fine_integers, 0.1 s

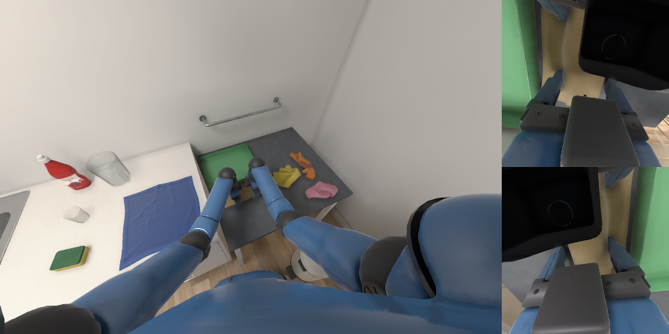R 574 -103 800, -3 10 -99, 97 25 0, 82. L 550 -7 801, 2 -10 -99, -97 -25 0, 82. Base. Head -10 52. Camera 104 -13 1635, 60 -11 -79, -17 -98 0
57417,-10293,79987,-18674,-24144,-979,8200,55019,-699,80060,24298,-18783,1236,8173,0,0,0,-1758,9092

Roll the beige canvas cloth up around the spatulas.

57436,-10289,79660,-18681,-24157,-999,8200,54984,-704,79741,24303,-18782,1249,8173,2,-3,0,-1762,9091
